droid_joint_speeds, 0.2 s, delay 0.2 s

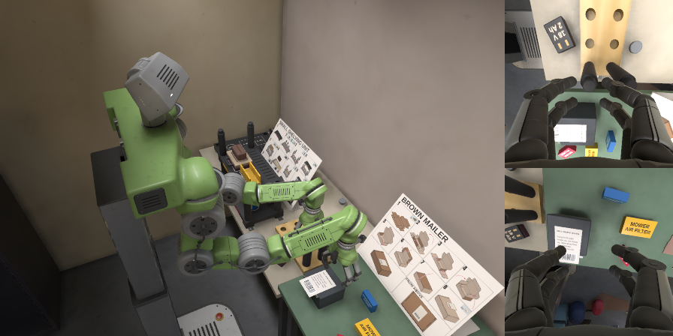R joints 15 -14 78 48 61 -148 126, 489 -307 1004, -1 1 -100, 16 -99 -1, 67, tips 19 -41 146, 18 41 146, -18 41 146, -18 -41 146. L joints -32 17 40 45 134 128 -14, 518 -77 930, 0 0 -100, 100 -1 0, 36, tips 18 26 147, 18 -26 147, -18 -26 147, -18 26 146. Torso joints 792. Base. Camera -44 -844 2022, 30 72 -62, 91 -41 -3

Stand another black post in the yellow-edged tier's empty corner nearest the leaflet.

[0.00, 0.00, 0.00, 0.00, 0.00, 0.00, 0.00, 0.47, 0.000, 0.000, 0.000, 0.000, 0.000, 0.000, 0.000, 0.000, 0.000, 0.000, 0.000, 0.000, -0.01, 0.08, -0.28, -0.02, 0.20, -0.35, 0.21, 0.72, 0.000, 0.000, 0.000, 0.000, 0.000, 0.000, 0.000, 0.000, 0.000, 0.000, 0.000, 0.000, 0.000, 0.000, 0.000, 0.00]
